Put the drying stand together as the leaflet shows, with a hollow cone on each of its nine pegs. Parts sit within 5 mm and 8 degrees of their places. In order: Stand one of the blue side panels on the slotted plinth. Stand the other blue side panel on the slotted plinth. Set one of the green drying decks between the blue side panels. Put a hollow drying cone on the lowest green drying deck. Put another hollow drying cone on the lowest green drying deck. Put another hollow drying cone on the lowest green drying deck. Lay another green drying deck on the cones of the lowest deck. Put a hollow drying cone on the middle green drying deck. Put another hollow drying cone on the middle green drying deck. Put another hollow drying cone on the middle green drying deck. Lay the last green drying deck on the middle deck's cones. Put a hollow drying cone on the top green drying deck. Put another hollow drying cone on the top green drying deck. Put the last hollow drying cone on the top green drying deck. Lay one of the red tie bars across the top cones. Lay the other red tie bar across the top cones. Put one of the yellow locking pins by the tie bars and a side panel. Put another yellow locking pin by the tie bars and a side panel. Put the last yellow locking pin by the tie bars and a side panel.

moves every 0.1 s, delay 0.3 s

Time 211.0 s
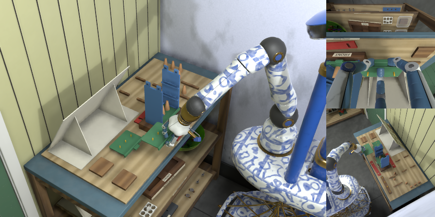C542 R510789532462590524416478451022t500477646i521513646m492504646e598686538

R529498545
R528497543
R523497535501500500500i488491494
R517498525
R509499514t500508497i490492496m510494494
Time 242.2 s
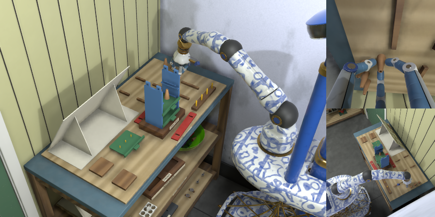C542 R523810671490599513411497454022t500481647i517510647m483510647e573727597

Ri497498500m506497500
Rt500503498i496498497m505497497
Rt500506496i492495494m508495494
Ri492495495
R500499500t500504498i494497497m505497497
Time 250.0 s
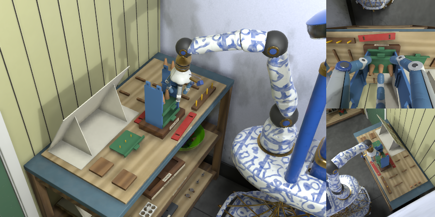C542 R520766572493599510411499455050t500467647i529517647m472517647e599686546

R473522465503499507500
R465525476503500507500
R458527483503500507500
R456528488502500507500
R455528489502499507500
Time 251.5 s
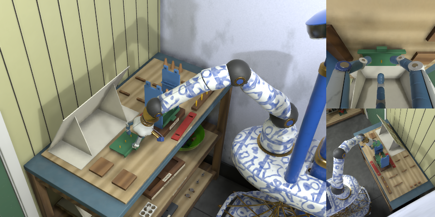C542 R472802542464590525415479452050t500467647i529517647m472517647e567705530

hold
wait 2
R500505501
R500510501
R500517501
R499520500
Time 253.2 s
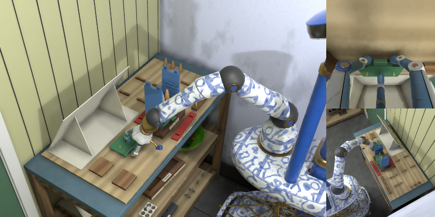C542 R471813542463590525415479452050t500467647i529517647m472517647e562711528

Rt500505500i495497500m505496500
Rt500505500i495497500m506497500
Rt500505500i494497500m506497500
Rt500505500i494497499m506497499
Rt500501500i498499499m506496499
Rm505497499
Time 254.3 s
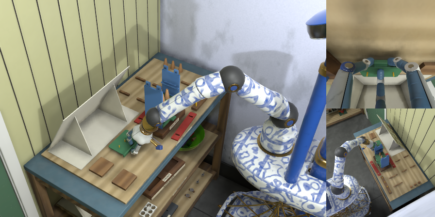C542 R471813542463590525415479452028t500475647i521513647m486508647e562711528

Rm505497500
Rt500505498i496497498m504498497
Rt500509497i490494496m508495494
Rt500513495i485491493m513493491
hold
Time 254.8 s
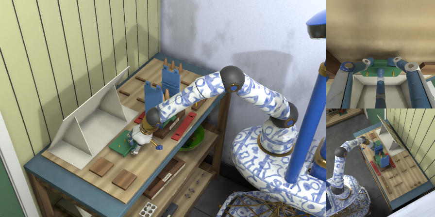C542 R471813542463590525415479452024t500475647i521513647m491505647e562711528

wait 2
R500492500
R502484499
R511476497
R522473495
R535473492
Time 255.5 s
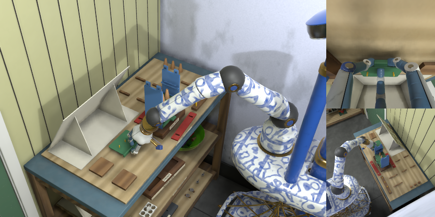C542 R471812542463590525415479452022t500477646i520513646m492505646e562710528

R545475489
R549476488
R550477488
R550477488
R551477488
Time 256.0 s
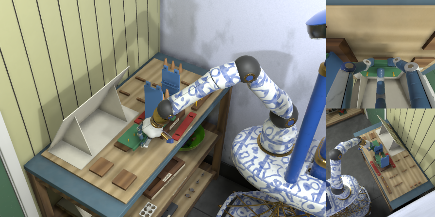C542 R484799539463590525415478452022t500477646i520513646m492505646e576698528

R550477490
R547478495
R539478511
R532479527
R526479540
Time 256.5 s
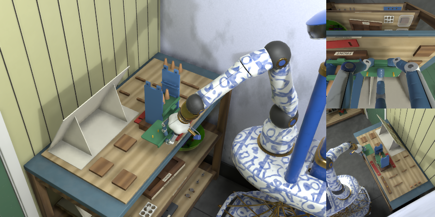C542 R510787533462589525415478452022t500477646i520513646m492505646e600686532

R523479546
R523479548
R522481546
R518484538e526503517
R513489528e518503513
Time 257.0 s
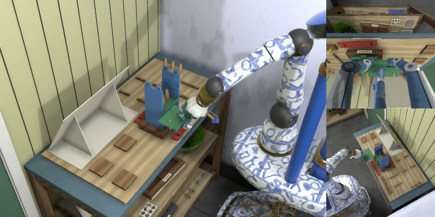C542 R526776547463590524415478452022t500477646i520513646m492505646e621682544

R506494515
R502497505
hold
Ri487490494
hold
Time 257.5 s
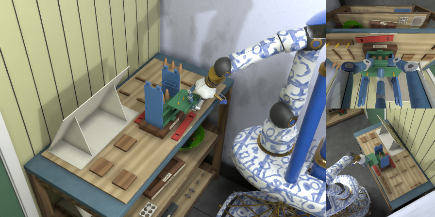C542 R535769563463590524415478452022t500477646i520513646m492505646e633683552

hold
R497499502500500499500
R494499504500499499500
R491499506500499499500
R490499507499499499500
R491500507
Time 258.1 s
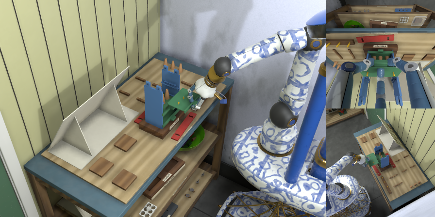C542 R534769564464590524415479452022t500477646i520512646m492505646e633683551

R492501506
R494502504
R495502503
R492501505501500501500
R488500508
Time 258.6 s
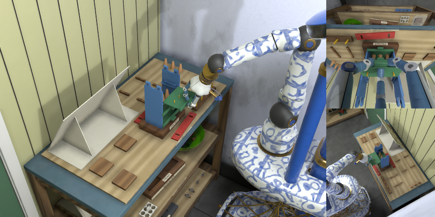C542 R530769567465591523415480451022t500477646i520512646m492505646e628682550

R483501511501500501500
R479501513501500502500
R477500515
R477500516501500502500
R479500514
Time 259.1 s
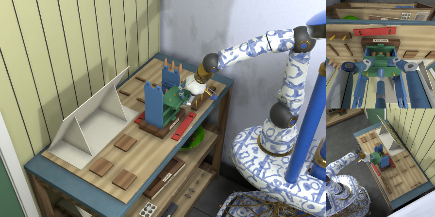C542 R523770571464590524415479451022t500477646i520512646m492505646e619682546

R483500511
R489500507
R494500504
hold
R499499501
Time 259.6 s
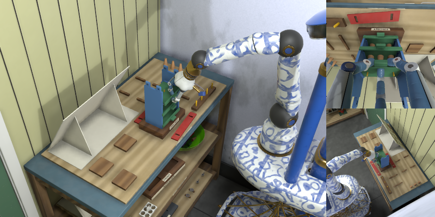C542 R513770577463589525416479451022t500477646i520512646m492505646e610683542

hold
hold
Rt500508497i490492495m509495495
R500500500t500503499i497497499m503498498
Rt500499500i501500500m499500500
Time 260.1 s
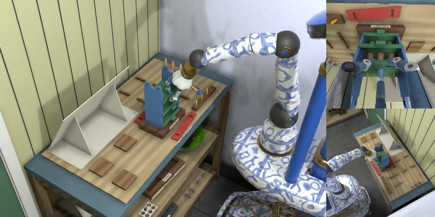C542 R512770579462589525416478451022t500477646i520512646m492505646e608683542

Rt500499500i501501500m499501500
Rt500498500i501501500m498501500
Rt500498500i502501500m498501500
Rt500495500i505503500m494504500
Rt500491500i508505500m487508500
Rt500491499m485508500
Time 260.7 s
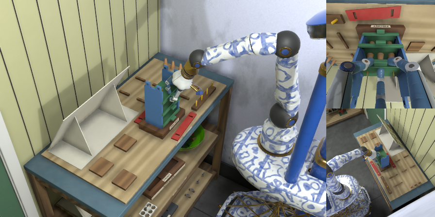C542 R512770579462589525416478451027t500473647i522513647m489506646e608683542

Rt500497500i502501500
Rt500502500i499499500m494503500
Rt500504500i497498500
Rt500503500
Ri499499500
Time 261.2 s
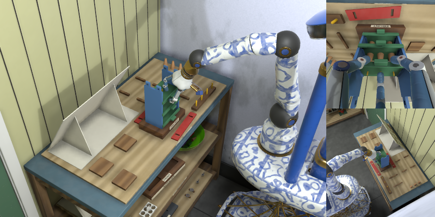C542 R511770579462589525416478450049t500465646i529517647m475514646e608683542

hold
R501499500t500502500i498498500m502499500
R503494498t500505500i496497500m504498500
R506489496i496498500
R513484492t500505500i495498500m504498500
R521482488t500502500i498499500m501499500
R528486489499501500500t500503499i495497498m504498499
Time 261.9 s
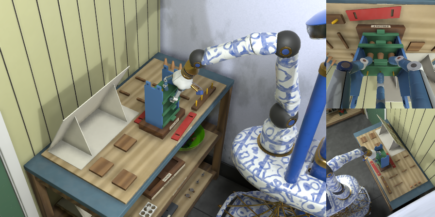C542 R512770578462589525416478451042t500471646i525514647m475514646e609683542

R531495496499503499500t500502500i498499500m501499500
R528507513498505498500t500502499i497498499m503499499
R524516530498507497500t500506498i493496497m507496497
R521520539497508497500t500501500i499500500m501500500
R518520541497508498500t500503500i496498499m504498499
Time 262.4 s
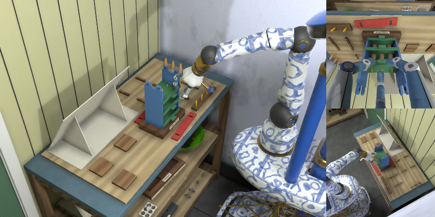C542 R525763575463589525415478453030t500477646i519511646m479512646e625682549

R512520543497508498500t500497502i504502502m497502502
R504519544498508498500
R498518546498507498500
R496517546498507498500t500499500
R495514539499506499500e454509495
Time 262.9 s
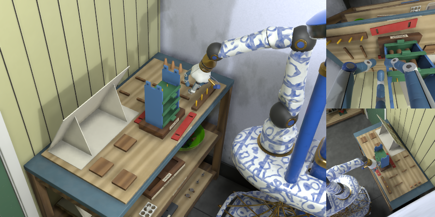C542 R534772593469592525409479465023t500480646i516509645m483510645e622682548

R496510528499504500500
R498504514
hold
hold
hold
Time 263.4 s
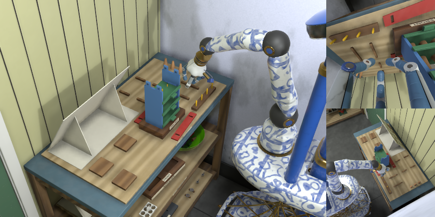C542 R532780613474594524405480476029t500477647i519511646m480512646e599685545

R500500500
hold
B506497500
B515492500
B526486499
B533482499
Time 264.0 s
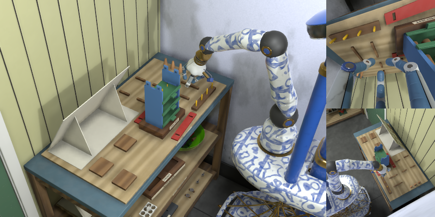C542 R532781614474593524405480476029t500477647i519511646m480512646e598686546

B538480499
B539480499
B537481500
B531483500
B522488499
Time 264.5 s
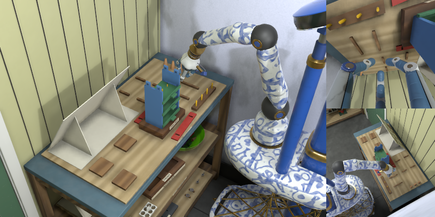C542 R525781628474593524405480476029t500477647i519511646m480512646e591686559

B511494499
hold
hold
hold
hold
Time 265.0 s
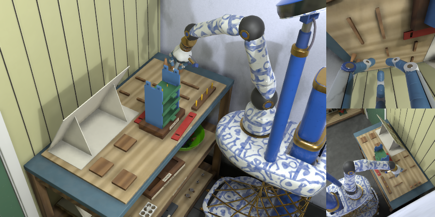C542 R517781642474594524405480477029t500477647i519511646m480512646e584686573

hold
R502504508499501500500
R503508518499503499500
R505513530498506499500
R507517537498507499500
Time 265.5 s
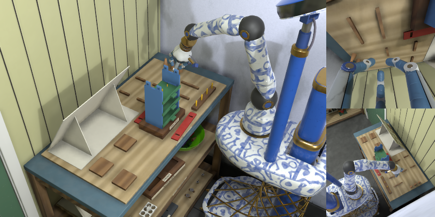C542 R517781642474593524405480477029t500477647i519511646m480512646e584686573

R508519542498507499500
R508519543498507498500
R508518542497507498500
R508519542498507499500
R508518542498508499500
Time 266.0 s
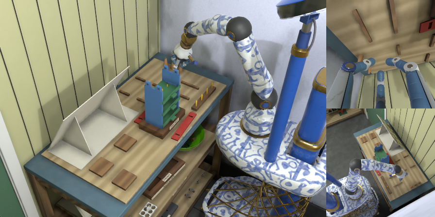C542 R520788657478595523403481486029t500477647i519511646m480512646e572691580

R508518540498508499500e481524529
R506515533499506499500
R505511524499504500500
R503505513500502500500
hold
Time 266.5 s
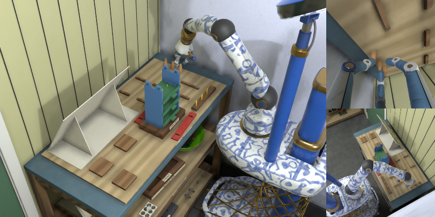C542 R525798679485597521401484501029t500477647i519511646m480512646e560703596

hold
hold
hold
R500504500
R500510500
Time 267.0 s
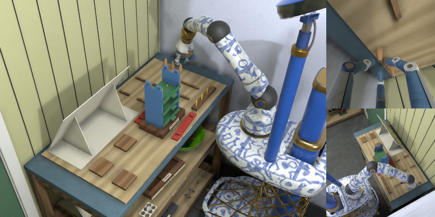C542 R526801685486597520401485504029t500477647i519511646m480512646e558707601

R500516501
R500519501500501501500
R500517501
R499512500
R499506500
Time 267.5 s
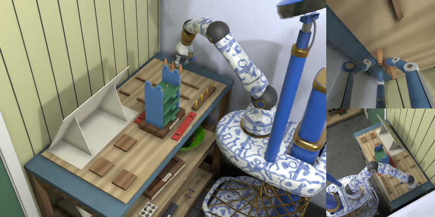C542 R526805685486597521401485504029t500477647i519511646m480512646e557708602

hold
hold
hold
Rt500505500i496498500m504498500
hold
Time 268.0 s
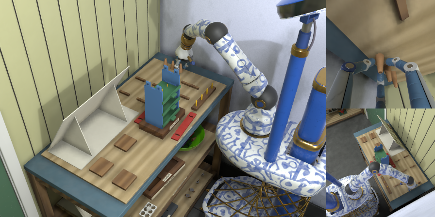C542 R526810685485597521401484505029t500477647i519511646m480512646e556710604

Rt500505500i496498500m504498500
Rt500505500i496498500m504497500
Rt500505500i496498500m504497500
Rt500505500i496498500m504497500
Rt500505500i496497500m504498500
Rt500502499i497498499m503499499
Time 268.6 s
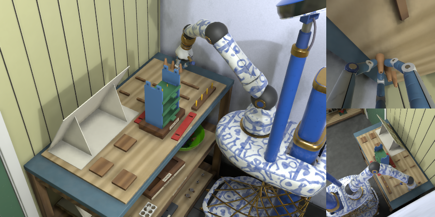C542 R526810685485597521401484505019t500483647i515509646m485509646e556710604

Rt500505497i493496496m507496496
hold
R501496500
R501489500
R498481496
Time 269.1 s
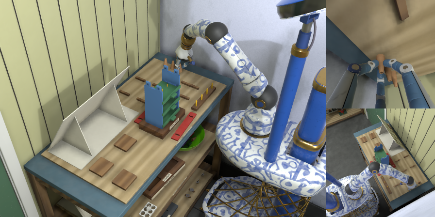C542 R526810685485597521401484505013t500487647i513508647m487507647e556710604

R492474488500500499500
R485470478499500497500e497490476
R480471468499500496500e495491471
R476472462499500496500e496491468
R475473460499500496500e497492470
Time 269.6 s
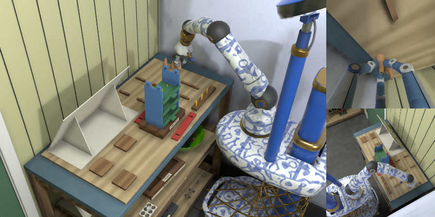C542 R523800681487597521401485505012t500487647i513508647m488507646e557706598

R475472460498500496500e498493472
R475473460498500496500
R475473460498500496500
R474473460499500496500
R474473460499500496500
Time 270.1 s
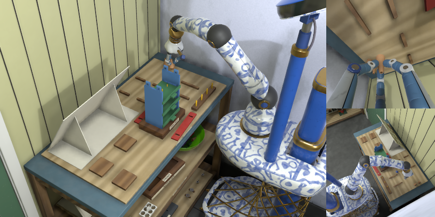C542 R512787663492598519401491505012t500487647i513508647m488507646e556702585

R474473461498500496500
R475473460498500496500e493505485
R475473461498500496500e491507486
R475474460498500496500
R475474461499500496500
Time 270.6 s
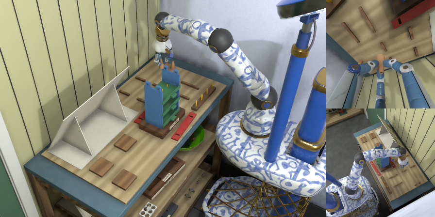C542 R497771640500599517400499506012t500487647i513508647m488507646e555701573

R479477459499500496500
R486482455498500496500
R495488453498500496500
R504494452
R515498458499501498500
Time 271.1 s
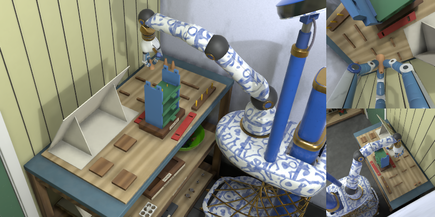C542 R486758619507599515400506506012t500487647i513508647m488507646e552704567

R525500467i494495496m506498497e527482478
R531502475499500499500e532480482
R534503477
R530502480
R524501485
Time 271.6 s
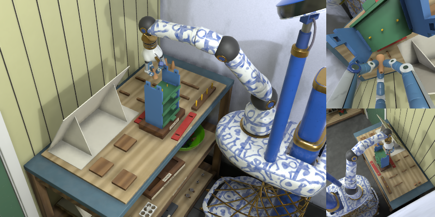C542 R493757600509598515401508506012t500487647i513507646m488507646e560699558

R515501491
hold
R501500499
hold
Ri493497497
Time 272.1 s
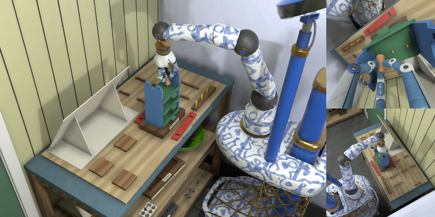C542 R506758592509599514401509506012t500487647i513507646m488507646e575690555

hold
hold
R500501500
R499502501
R498503502
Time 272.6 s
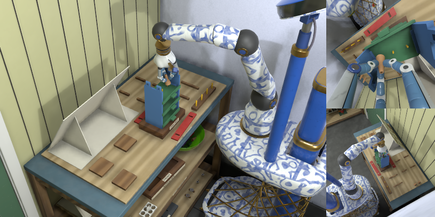C542 R506758592510598514401509506012t500487646i513507646m488507646e575690555

R498504503
R499506503
R499507502
R500507501
R500506500
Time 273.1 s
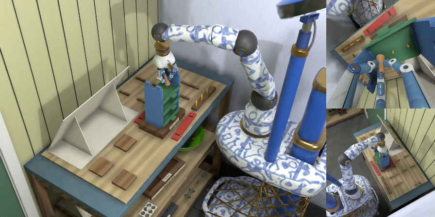C542 R505760593510598514401509506012t500487646i513507646m488507646e574691555

Rm505496497
hold
hold
Rt500503499i496498499m503499499
Rt500501500i501500500m500501500
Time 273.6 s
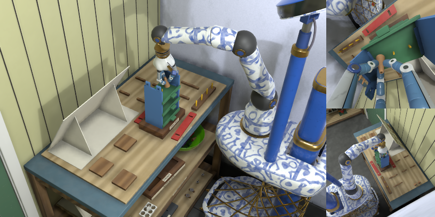C542 R505762593510598514401509506012t500487646i513507646m488507646e574691554

Rt500499500m499501500
Rt500498500i502501500m499501500
Rt500497500i502501500m498501500
Rt500497500i502502500m498501500
Ri502501500
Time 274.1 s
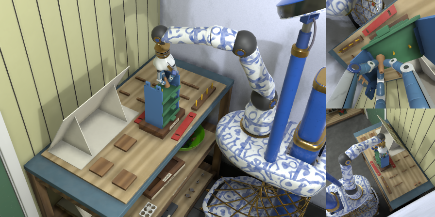C542 R505762593510598514401509506015t500486647i514508647m486508646e574691554

Rt500498500
Rm499501500
hold
Rt500499500
hold
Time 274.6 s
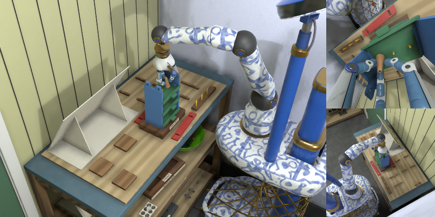C542 R505762593510598514401509506021t500482647i516509647m484509646e574691554

hold
hold
R500494500t500498500i502501500m498501500
R500487500t500497500i503502500m496502500
R500477501t500497500
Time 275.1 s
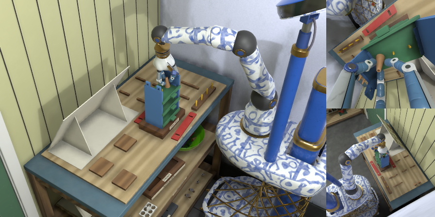C542 R505762593510598514401509506022t500481647i517509647m484510646e574691554

R500469501
R500460501
R501457504500499499500e496501503
R502464518499495499500e494502507
R503477533499490500500e493502513
